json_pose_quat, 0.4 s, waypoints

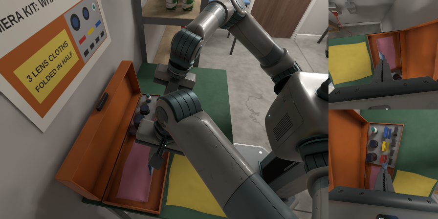R 615 81 1009, 25 2 -97, -97 0 -25, 3. L 615 294 1005, 26 -3 -96, 97 0 26, 2. Base. Camera 535 512 1503, 12 -64 -76, -99 -17 -2
{"right": {"position": [0.615, 0.081, 1.009], "rotation": [0.095, -0.701, 0.702, -0.081], "gripper": 0.003}, "left": {"position": [0.615, 0.294, 1.005], "rotation": [0.104, 0.704, 0.698, 0.082], "gripper": 0.002}, "base": [0.000, 0.000, 0.000]}

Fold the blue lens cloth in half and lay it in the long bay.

{"right": {"position": [0.673, 0.128, 1.001], "rotation": [0.133, -0.697, 0.695, -0.115]}, "left": {"position": [0.674, 0.341, 0.997], "rotation": [0.137, 0.699, 0.692, 0.117], "gripper": 0.003}}
